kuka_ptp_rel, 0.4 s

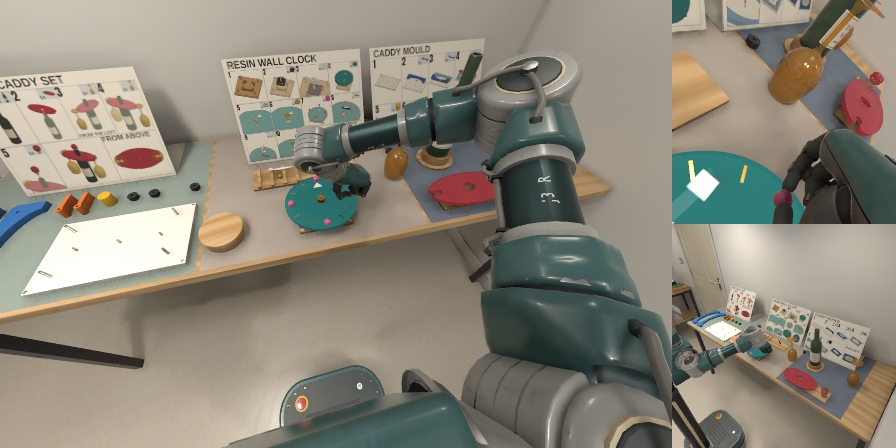R joints 105 30 -119 100 -104 97 -37, 546 -165 38, 1 -1 -100, 26 -97 1, 3, tips 17 34 104, 18 61 107, 6 45 62, -10 43 56, -22 42 51. Torso joints 581. Base. Head -14 53. Camera 123 -21 494, 59 -14 -80, -24 -97 0

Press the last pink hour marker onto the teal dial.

PTP_REL {A1 1.23, A2 0.95, A3 0.34, A4 0.71, A5 0.49, A6 0.67, A7 -0.79}
GRIP(0.0)
SET_base({forward -0.1, left 0.1, turn_left 0.06})
